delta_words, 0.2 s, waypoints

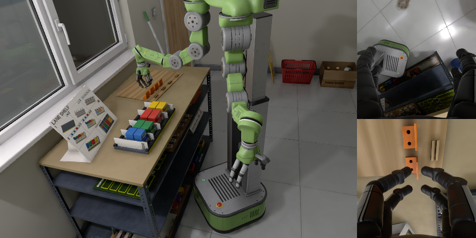R -328 843 1716, 0 100 -1, 89 -1 -46, 15, tips 18 -15 147, 18 16 147, -18 15 147, -18 -16 147. L 198 813 763, 0 100 0, -81 0 -58, 126, tips 18 74 147, 18 -74 147, -18 -74 147, -18 74 147. Base. Camera 957, -6 56 83, 99 10 0

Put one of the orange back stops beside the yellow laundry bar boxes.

R down 27 near 1 tipaway 1 close 1t500500500i500500500m500500500r500500500 L right 0 B500500500
